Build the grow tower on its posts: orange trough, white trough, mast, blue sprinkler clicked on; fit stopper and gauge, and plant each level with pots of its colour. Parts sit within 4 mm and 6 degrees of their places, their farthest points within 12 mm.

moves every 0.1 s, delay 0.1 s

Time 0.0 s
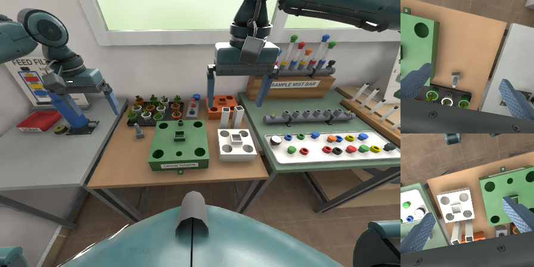C544 R519548327500600499400500496110e589504302 L418566343500600500400500497110e377523279 E498545

hold
B504500500
B515499500
B529497501
B543496502
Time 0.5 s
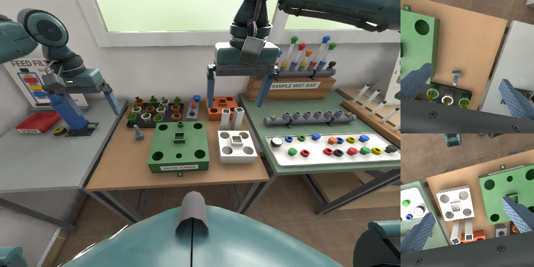C544 R519548327500600500400500496110e589504301 L418566343500600501400500497110e377523278 E498545

B552495502
B557494502
B558494502
B556495501
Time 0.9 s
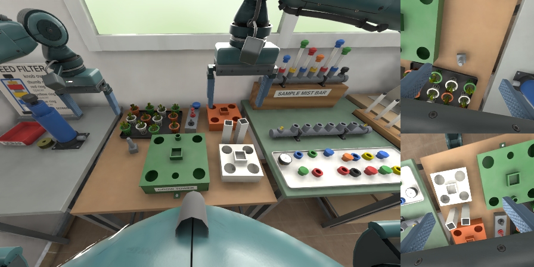C544 R519548327500600499400500496110e588504298 L418566343500600500400500497110e377523276 E498545

B548496501
B538496501
B524497501
B510499501
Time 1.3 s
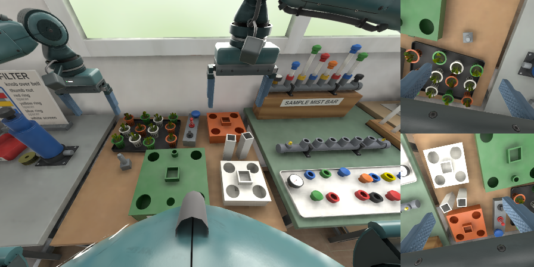C544 R519548327500600499400500496110e589504300 L418567342500600500400500497110e377523278 E498545

hold
hold
hold
hold
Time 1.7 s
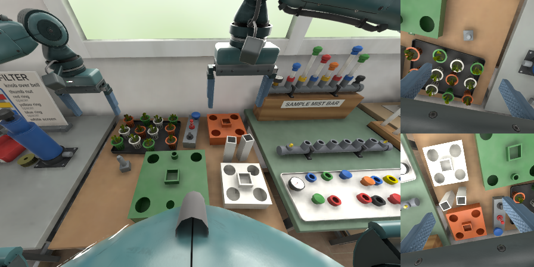C544 R519548327500600499400500496110e589504302 L418566343500600500400500497110e377523280 E498545

hold
hold
R500502500 L500502500
R500508500e500508500 L500508500e500508500
R500516500e500517500 L500516500e500517500
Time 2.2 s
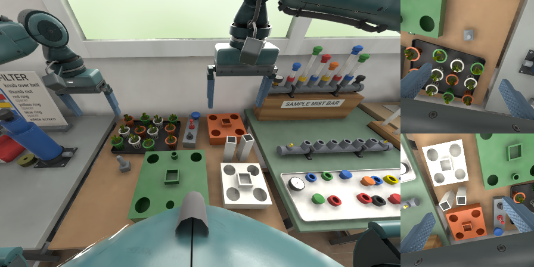C544 R519549327500600499400500496110e589504302 L418567343500600500400500497110e377522279 E498545

R500523500e500522500 L500523500e500522500
R500525500e501523501 L500525500e500523500
R500524500e501522501 L500524500e499521500
R500520500e500519500 L500519500e500519500
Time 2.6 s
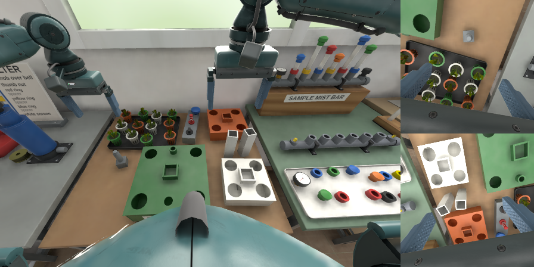C544 R519550327500600499400500496110e589504302 L418568342500600500400500497110e377522279 E498545

R500517500e499518499 L500517500e500518500
R500512500e499517499 L500513500e501517500
hold
R500501500
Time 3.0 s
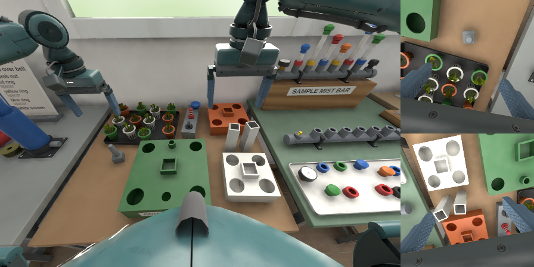C544 R519548327500600499400500496110e589503302 L418567342500600500400500497110e377522279 E498545

hold
hold
hold
R500500500 E500497
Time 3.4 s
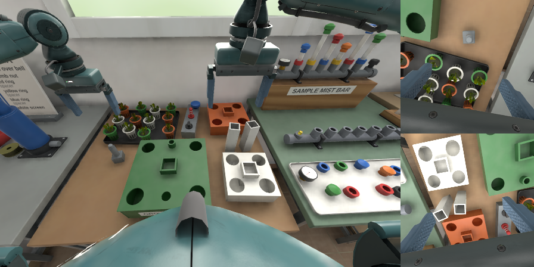C544 R519548327500600499400500496110e589504302 L418566343500600500400500497110e377523279 E498545

E502479
E505450
E507423
E508412
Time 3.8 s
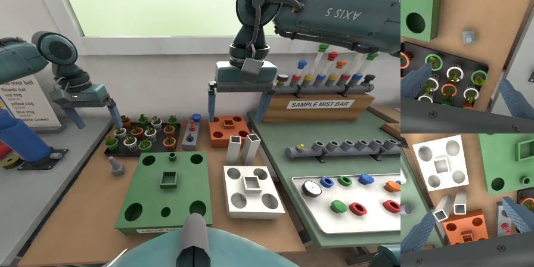C537 R520551325500600499400500497110e590506299 L419569342500600500400500498110e378525279 E498538

E507423
E504451
hold
hold
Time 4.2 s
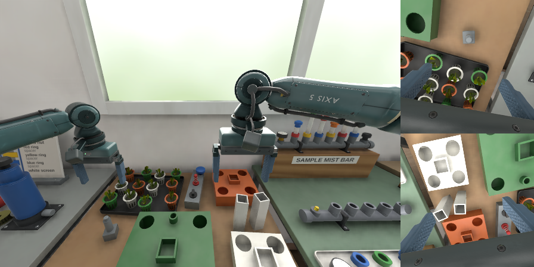C520 R523557322500600499400500500110e591513294 L422575341500600500400500501110e379531280 E500521

hold
hold
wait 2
R501503502501505501500 L501506507506503501500
R502507504502512502500 L501511514513507503500
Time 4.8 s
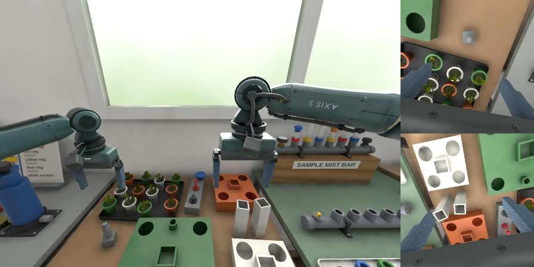C519 R523557322500600499400500500110e591513293 L422575341500600500400500501110e379531280 E500520

R504511506504519503500 L500514520518510504500
R506513508505525504500 L500513525522513505500
R508514509506530505500 L502509528527516506500
R509514509506534507500e515502490 L506503530531519507500
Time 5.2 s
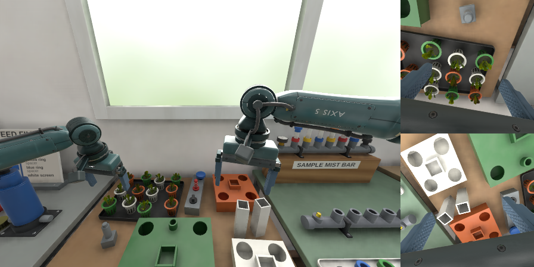C519 R524561324496600505404495527110e595515292 L423581350497597526401493515110e377535277 E500520

R509513508504536508500e515501489 L509497529533522507500
R509511507503536508500 L511490526533523508500
R508509506502536508500 L511485522532522508500
R508507505501536509500 L511483518531522508500
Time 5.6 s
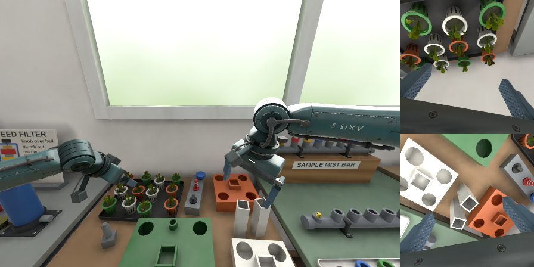C519 R528567328491598515432483571110e601516288 L427580362503573568412470537110e372540270 E500520

R508506504500536509500 L509482514530523510500
R509506505499537509460 L508481510529523513500
R510505506499537509460e506499493 L505484506527523515500
R511506506499536508460 L504488502525524517500
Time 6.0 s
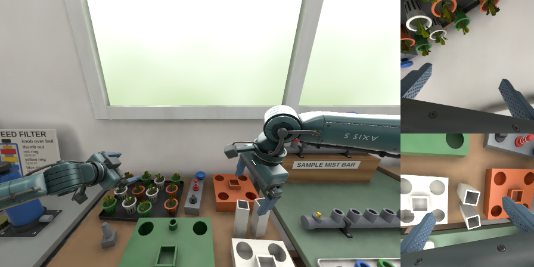C519 R532570330489597521482477596105e606518285 L431572368523539589433439543110e368545263 E500520

R511507507499536508462 L504493498523525519500
R512508508498537509500 L505497493521526521500
R512510509499537510500 L507501489518526523500
R513511510499537509500e506503495 L510504485516526524500
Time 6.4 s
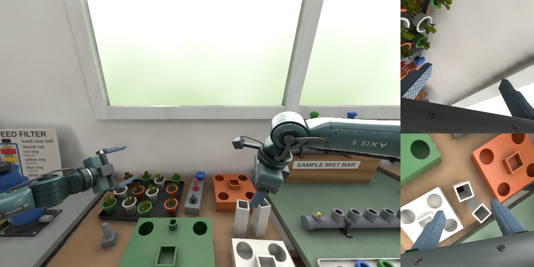C519 R537573333490596525539480590069e608518282 L433569367549517585470411535110e366548257 E500520

R515513510499537509500e506503495 L513506482514526526500
R514513510500535510500e506506496 L513509479513526527500
R513513508500531509500e506506496 L513510478512525527500e501495502
R512512507500527507500 L511511478510524527500
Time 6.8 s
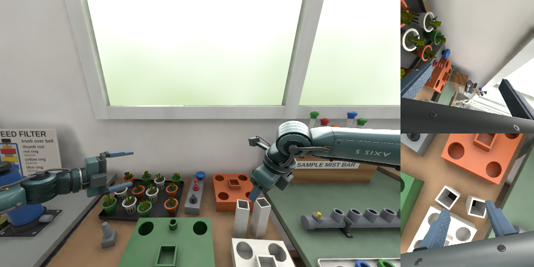C519 R543578337491595530582490556058e611520280 L438572359572524565518403515110e366544256 E500520

R509509506500522506500 L508511479510524529500
R508508504500516505500 L505510480511524531500
R506505502500510503500 L501509482511522532500
R503503501500506502500 L496507486510520532500
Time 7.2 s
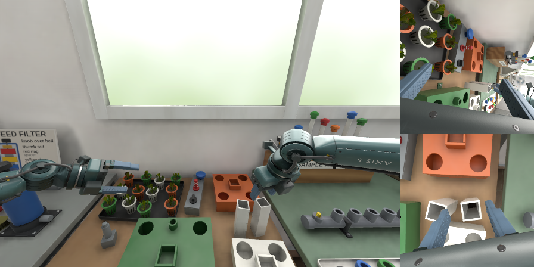C519 R547583340493594532597499525058e613523279 L441576349577548543558420485110e366541258 E500520

L489504490511518533500
L485500495512516534500
L482495499511512531500
L482492502510509527500e503486503
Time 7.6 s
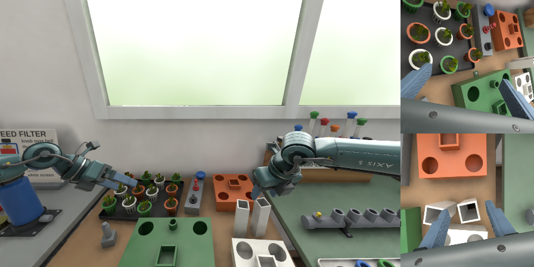C519 R548584340493594533598501520058e613523279 L436578345556575535580461455110e368536260 E500520

L484492503508506521500e503486502
L488493503505503515500e502492502
L493495502503502509500
L496497501502501505500
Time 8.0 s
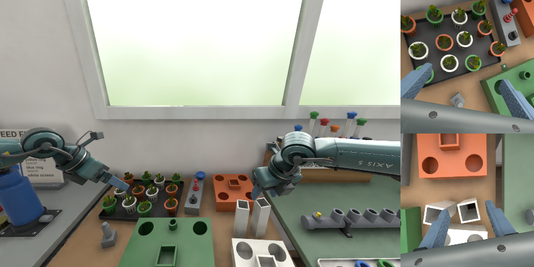C519 R548584340493594533598501520058e613523279 L429575346533585540582495444110e369532261 E500520

hold
hold
hold
R500508500 L500500500500500500500
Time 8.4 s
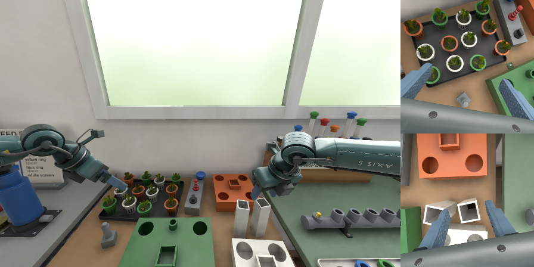C519 R548584340493594533598501520058e613523279 L428574346529586542582500443110e369531261 E500520

R500516499
R500522499
R501523500501501500500
R500520500
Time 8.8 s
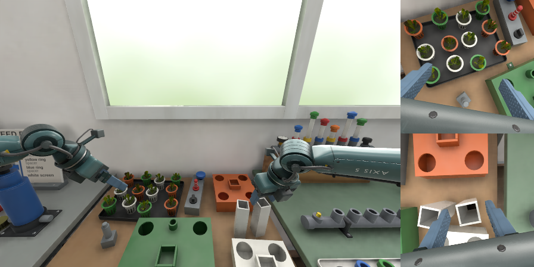C519 R548590340493594533598501520058e613526280 L428574346529586542582500443110e369531261 E500520

R500514500500501500460
R500507500500500500460
R500502500500499500460
R500500500500500500460
